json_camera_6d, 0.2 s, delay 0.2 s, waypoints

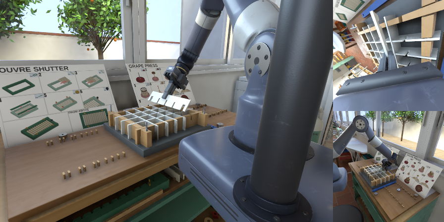R -3 -59 788, -49 86 -17, 57 46 68, 4. Base. Camera 317, 2 -96 -29
{"arm": {"position": [-0.003, -0.059, 0.788], "rotation": [-0.659, -0.229, 0.716, 0.574, 0.461, 0.677], "gripper": 0.004}, "base": [0.000, 0.000, 0.000]}

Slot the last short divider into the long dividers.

{"arm": {"position": [0.009, -0.059, 0.793], "rotation": [-0.653, -0.234, 0.720, 0.717, 0.116, 0.688], "gripper": 0.000}, "base": [0.000, 0.000, 0.000]}
